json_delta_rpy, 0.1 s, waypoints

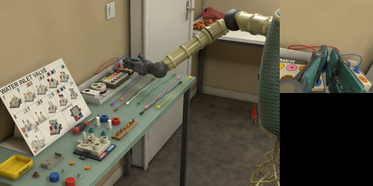R 981 -351 115, 97 -25 -5, -25 -97 1, 10. Base. Camera -23 1583 906, 39 -82 -41, -90 -43 0

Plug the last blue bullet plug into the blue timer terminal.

{"arm": {"position": {"x": 4.7, "y": 3.5, "z": -17.6}, "rotation": {"roll": 0.3, "pitch": -3.2, "yaw": 1.5}, "grip": 0.00}}
